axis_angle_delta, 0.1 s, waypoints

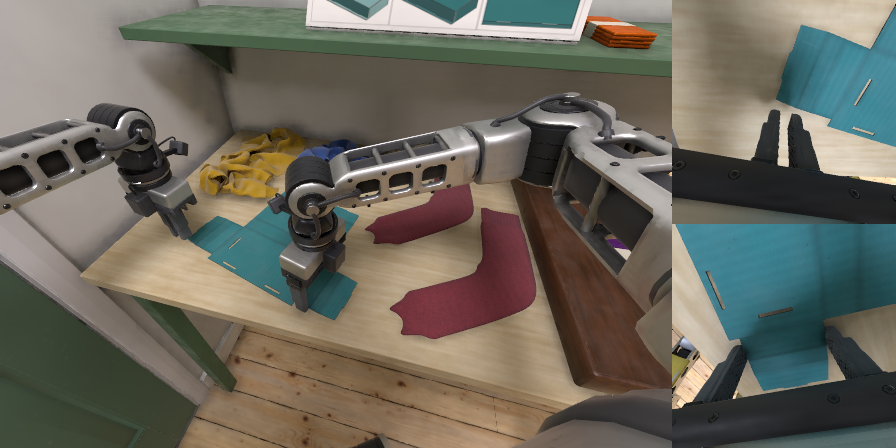R 389 -83 12, 0 0 -100, 65 -76 0, 87. L 570 141 40, 0 0 -100, -68 -73 0, 11. Base. Head -19 45. Camera 117 -26 429, 68 -23 -70, -32 -95 0

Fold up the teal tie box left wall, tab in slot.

right position: 0.0 0.0 0.0; gripper: 8.1
left position: 0.1 0.0 -0.1; rotation: 0.81 -0.58 0.10 0.3; gripper: 0.0
base: 0.0 0.0 0.0
head: -0.9 -0.5
